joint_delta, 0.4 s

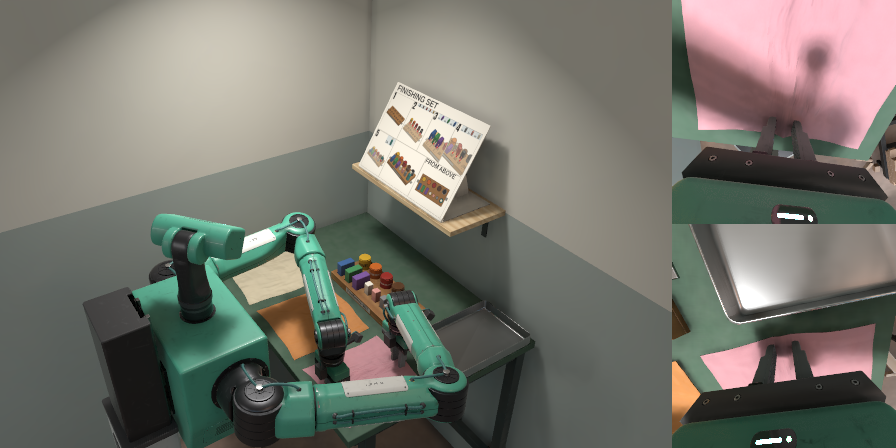R joints 86 25 -96 94 -94 82 -109, 593 -69 14, 0 0 -100, -3 -100 0, 24. L joints 91 7 -104 117 84 -77 108, 369 -64 14, 0 0 -100, -4 -100 0, 24. Torso joints 542. Base. Camera -264 -1076 1321, 46 71 -54, 84 -55 -1

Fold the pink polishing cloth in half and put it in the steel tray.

R497501501498503498496493 L499500497501494502502493 B500500500
